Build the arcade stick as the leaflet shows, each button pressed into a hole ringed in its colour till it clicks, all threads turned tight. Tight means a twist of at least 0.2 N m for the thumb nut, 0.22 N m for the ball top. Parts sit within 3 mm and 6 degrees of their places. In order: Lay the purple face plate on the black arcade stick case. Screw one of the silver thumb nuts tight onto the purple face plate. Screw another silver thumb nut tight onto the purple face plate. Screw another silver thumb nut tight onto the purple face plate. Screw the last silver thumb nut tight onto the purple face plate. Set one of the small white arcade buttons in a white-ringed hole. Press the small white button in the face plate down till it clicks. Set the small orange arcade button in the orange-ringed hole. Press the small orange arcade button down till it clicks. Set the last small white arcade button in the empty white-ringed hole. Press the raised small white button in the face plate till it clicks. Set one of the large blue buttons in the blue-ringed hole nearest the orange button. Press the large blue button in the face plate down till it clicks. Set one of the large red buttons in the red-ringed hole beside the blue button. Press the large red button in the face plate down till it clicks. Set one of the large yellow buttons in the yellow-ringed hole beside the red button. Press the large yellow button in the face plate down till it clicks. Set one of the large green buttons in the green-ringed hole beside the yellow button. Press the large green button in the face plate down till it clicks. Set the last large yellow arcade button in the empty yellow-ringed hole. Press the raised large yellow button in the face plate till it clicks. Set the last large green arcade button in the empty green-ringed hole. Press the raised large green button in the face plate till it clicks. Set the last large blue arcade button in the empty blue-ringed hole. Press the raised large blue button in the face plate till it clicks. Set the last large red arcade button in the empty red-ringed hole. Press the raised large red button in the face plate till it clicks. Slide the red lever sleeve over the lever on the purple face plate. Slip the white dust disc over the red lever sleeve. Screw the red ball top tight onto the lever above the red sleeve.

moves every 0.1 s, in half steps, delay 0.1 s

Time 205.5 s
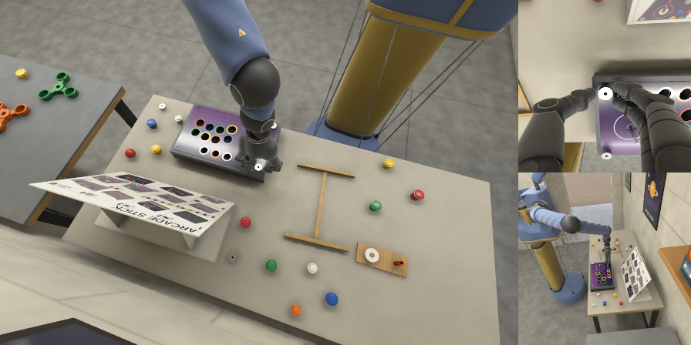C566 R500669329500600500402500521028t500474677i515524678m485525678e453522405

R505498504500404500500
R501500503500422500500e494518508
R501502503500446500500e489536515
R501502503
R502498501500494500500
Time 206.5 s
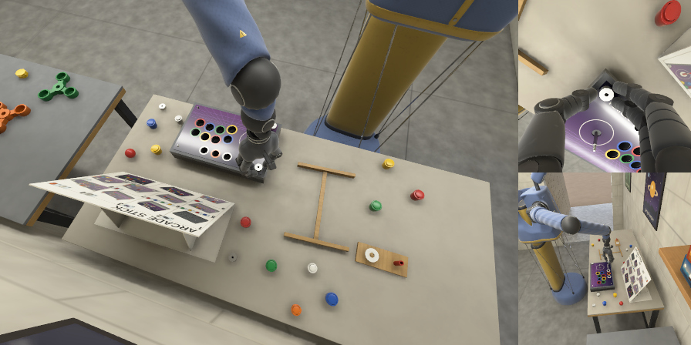C566 R500670329500600500407500463017t500480677i515521678m485519678e452524406

R502496501500512500500t500500499i500495500
R502496501500532500500t500502499i500499500m500498499
R503498499499556502500t500506498i500498499m500495499
R503498499499580502500t500510497i500496498m500493498
R503498499500594500500t500511497i500494498m500493498
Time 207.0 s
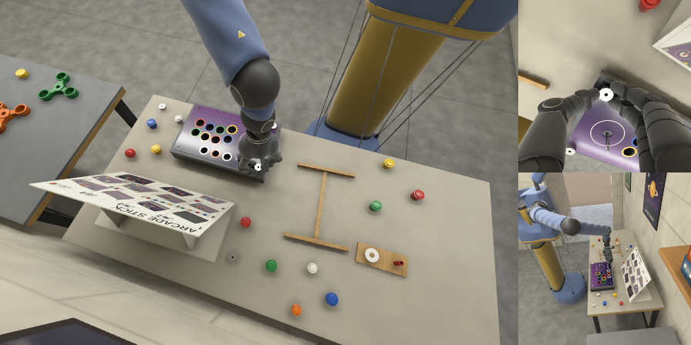C566 R501670329500600500400500502013t500481676i515518678m485516678e452528407

R501496498500600500500e493520510
R501496498499600502500t500509497i500495498
R499496497499602502500
R499498497499602502500
R498498499500602500500e497522507
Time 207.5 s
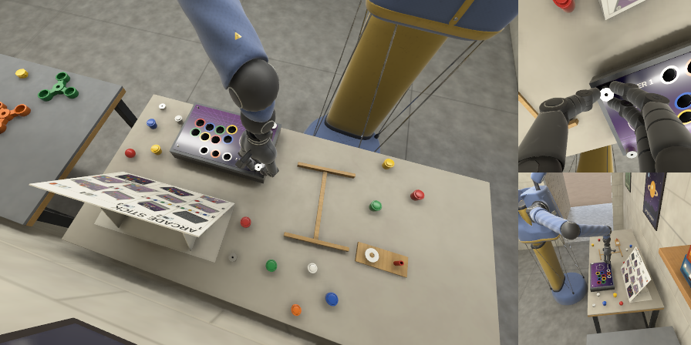C566 R500670328500600500441500581012t500482677i515518678m485516678e450534410

R498496499500600500500
R497496501499602502500
R497496501501602503500
R497496501501602503500e495520506
R499498502500602500500
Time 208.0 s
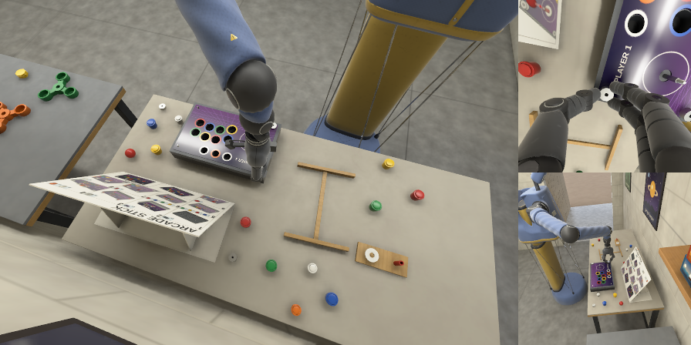C566 R500670328500600500528500596012t500482677i515518678m485516678e449539412

R498496504500602500500e496514509
R498496504500602500500
R500498504501600503500
R502496505501602503500
R502496505499600502500m500492497e496516509
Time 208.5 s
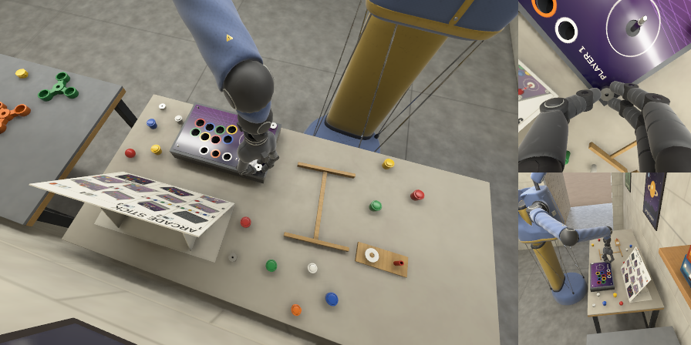C566 R499670328500600500594500535012t500482677i515518678m485517678e448543414

R502496505500600500500
R502496505500598500500
R503496503500598500500e499518506
R505496504500598500500
R505496504500600500500e500514504
